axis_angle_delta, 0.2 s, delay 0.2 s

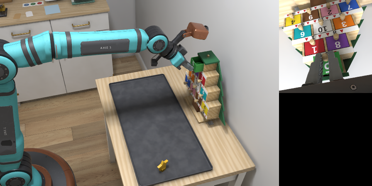R 870 91 279, 70 6 -72, -8 100 0, 12. Camera 487 -849 1050, 13 72 -68, 98 -18 -1

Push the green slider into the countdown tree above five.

position: 3.4 0.4 -0.1; rotation: 0.07 -0.86 0.51 0.2; gripper: 0.7
